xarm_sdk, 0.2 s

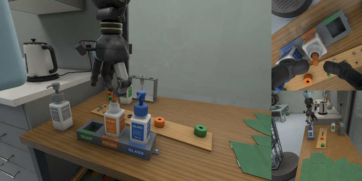R 496 18 191, 3 4 -100, 58 81 5, 25, tips 0 -26 157, 30 114 166, 0 22 160, -30 111 168. Base. Camera 130 -193 339, 89 33 -32, 35 -94 0
arm.set_servo_cartesian([495.9, 18.5, 191.3, 177.2, 0.1, 144.2])
arm.set_gripper_position(138)
arm.move_thumb(0.0, -25.7, 157.4)
arm.move_index(30.3, 113.8, 166.0)
arm.move_middle(0.0, 22.3, 159.7)
arm.move_ring(-30.3, 110.8, 167.5)
base.move(0.0, 0.0, 0.0)

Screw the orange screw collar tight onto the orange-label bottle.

arm.set_servo_cartesian([494.5, 18.4, 225.7, 177.2, 0.0, 144.3])
arm.set_gripper_position(135)
arm.move_thumb(0.0, -25.2, 157.2)
arm.move_index(30.3, 122.5, 158.7)
arm.move_middle(0.0, 23.6, 159.7)
arm.move_ring(-30.3, 122.1, 159.3)
base.move(0.1, 0.0, 0.0)
